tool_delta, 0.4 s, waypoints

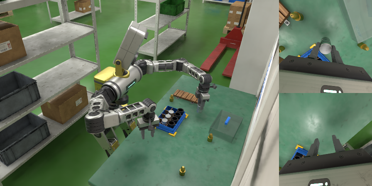R 53 917 916, 0 100 0, -94 0 -33, 44. L 416 941 1219, 1 100 0, 15 0 -99, 37. Base. Camera 1059, 1 57 82, 100 -1 0

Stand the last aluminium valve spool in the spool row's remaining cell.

R500500500500500500500 L354429499500499500490 B500500500
